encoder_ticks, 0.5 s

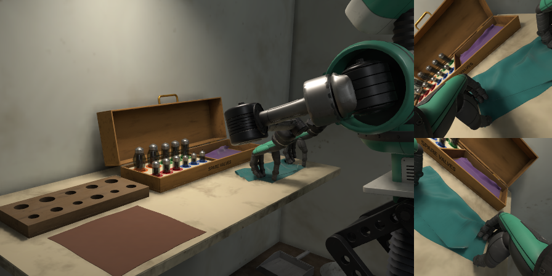R joints -53 118 29 115 39 -31 79, 502 -271 797, 1 2 -100, 99 11 1, 37, tips 9 3 124, 21 56 125, 4 56 125, -12 56 121, -28 58 110. L joints 77 16 -94 100 30 -83 91, 482 -60 796, 2 0 -100, -100 -2 -2, 33, tips 9 -8 124, 21 -56 125, 4 -55 125, -13 -56 122, -27 -58 109. Torso joints 224. Base. Camera -275 1064 1209, 66 -72 -21, -73 -68 2
1447,3396,2380,3357,2493,1692,2945,37,9,3,124,21,56,125,4,56,125,-12,56,121,-28,58,110,2925,2235,982,3186,2386,1102,3080,33,9,-8,124,21,-56,125,4,-55,125,-13,-56,122,-27,-58,109,224,0,0,2048

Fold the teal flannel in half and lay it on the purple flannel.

1428,3395,2390,3353,2468,1691,2961,37,9,4,124,21,55,126,4,56,125,-12,56,121,-28,59,110,2922,2231,976,3181,2372,1104,3084,33,9,-8,124,21,-56,125,4,-55,125,-13,-56,122,-27,-58,109,223,0,0,2048
